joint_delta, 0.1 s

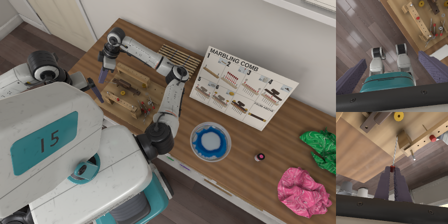R joints 69 45 -51 92 -81 91 156, 505 -157 148, 2 53 -85, -93 33 18, 11. L joints 129 4 -84 90 -50 97 -89, 301 -53 313, 0 0 -100, 0 -100 0, 128. Torso joints 297. Base. Camera -125 -171 993, 34 -20 -92, -51 -86 0

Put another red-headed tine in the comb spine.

R397615603589610399429498 L501500500500500501500500 B500500500
